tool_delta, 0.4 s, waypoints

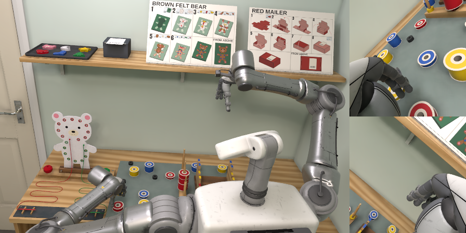R 237 496 1126, 0 100 0, -11 0 99, 104, tips 9 -10 133, 25 112 135, 7 113 135, -11 113 131. L -200 990 1049, 1 100 0, -34 0 -94, 63, tips 12 -11 134, 26 -91 136, 7 -91 136, -11 -44 71. Base. Camera 1058, 3 46 89, 100 -7 0

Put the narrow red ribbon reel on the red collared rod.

R500500500500500500500 L500499532500500500501t500499500i500500500m500501500r500500500 B500500500
